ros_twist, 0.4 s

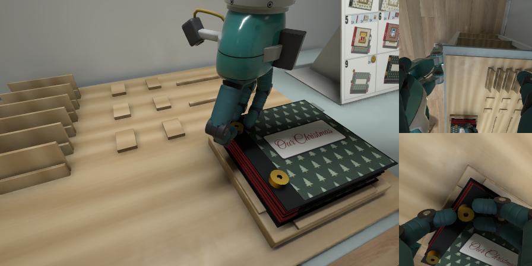R 353 -154 68, 1 0 -100, 57 -82 0, 17, tips 0 -19 128, 12 15 129, -12 16 129. L 289 343 354, 1 0 -100, 100 0 1, 126, tips 0 75 145, 12 -74 147, -12 -74 147. Base. Head -22 42. Camera 186 -31 244, 69 -28 -67, -37 -93 0

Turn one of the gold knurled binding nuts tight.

right_twist: {linear: {x: -0.003, y: -0.001, z: -0.001}, angular: {x: 0.00, y: -0.01, z: 2.03}}
right_gripper: {position: 0.018}
right_thumb: {thumb_x: 0.000, thumb_y: 0.000, thumb_z: 0.003}
right_index: {index_x: 0.000, index_y: 0.001, index_z: 0.003}
right_middle: {middle_x: 0.000, middle_y: 0.001, middle_z: 0.003}
left_twist: {linear: {x: 0.000, y: 0.000, z: 0.000}, angular: {x: 0.00, y: 0.00, z: 0.00}}
left_gripper: {position: 0.126}
left_thumb: {thumb_x: 0.000, thumb_y: 0.000, thumb_z: 0.000}
left_index: {index_x: 0.000, index_y: 0.000, index_z: 0.000}
left_middle: {middle_x: 0.000, middle_y: 0.000, middle_z: 0.000}
cmd_vel: {linear: {x: 0.000, y: 0.000}, angular: {z: 0.000}}
head: {pan: 0.00, tilt: 0.00}
